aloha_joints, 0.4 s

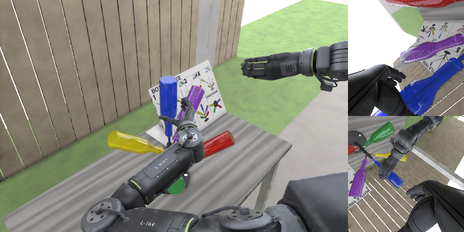R joints 96 37 -63 123 -120 62 137, 503 2 542, 97 11 -22, -16 96 -24, 81, tips 13 -11 103, 18 89 104, 3 90 105, -10 90 102, -24 88 86. L joints 47 53 -58 119 -16 -54 -10, 614 226 341, 84 54 -2, -54 84 1, 81, tips 12 11 103, 18 -90 104, 4 -90 105, -11 -90 102, -23 -86 87. Torso joints 699. Base. Camera -120 373 876, 79 -16 -60, -20 -98 1
[0.829, 0.926, -1.014, 2.075, -0.277, -0.935, -0.175, 1.00, 0.012, 0.011, 0.103, 0.018, -0.090, 0.104, 0.004, -0.090, 0.105, -0.011, -0.090, 0.102, -0.023, -0.086, 0.087, 1.669, 0.642, -1.097, 2.150, -2.101, 1.081, 2.385, 1.00, 0.013, -0.011, 0.103, 0.018, 0.089, 0.104, 0.003, 0.090, 0.105, -0.010, 0.090, 0.102, -0.024, 0.088, 0.086, 0.699, 0.000, 0.000, 0.000]

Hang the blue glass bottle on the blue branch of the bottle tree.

[0.743, 0.773, -1.110, 2.228, -0.461, -1.196, -0.206, 1.00, 0.013, 0.011, 0.103, 0.018, -0.090, 0.104, 0.004, -0.090, 0.105, -0.010, -0.090, 0.102, -0.024, -0.088, 0.085, 1.670, 0.641, -1.098, 2.147, -2.100, 1.081, 2.384, 1.00, 0.013, -0.011, 0.103, 0.017, 0.089, 0.104, 0.003, 0.090, 0.105, -0.010, 0.090, 0.102, -0.024, 0.088, 0.086, 0.699, 0.000, 0.000, 0.000]
